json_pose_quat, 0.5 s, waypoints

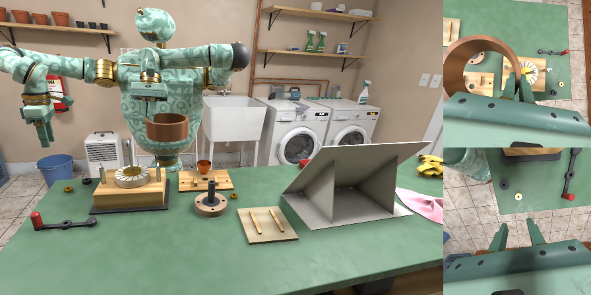R 426 -344 194, 0 0 -100, 98 20 0, 40. L 450 -25 273, 49 -7 -87, -14 -99 0, 10. Base. Camera 1195 81 493, -90 18 -39, 17 98 6
{"right": {"position": [0.426, -0.344, 0.194], "rotation": [0.002, 0.634, 0.774, -0.002], "gripper": 0.040}, "left": {"position": [0.450, -0.025, 0.273], "rotation": [0.017, 0.964, -0.066, 0.256], "gripper": 0.010}, "base": [0.000, 0.000, 0.000]}

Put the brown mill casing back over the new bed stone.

{"right": {"rotation": [0.001, 0.633, 0.774, -0.001]}, "left": {"position": [0.458, -0.135, 0.289], "rotation": [0.035, 0.957, -0.132, 0.257], "gripper": 0.000}}
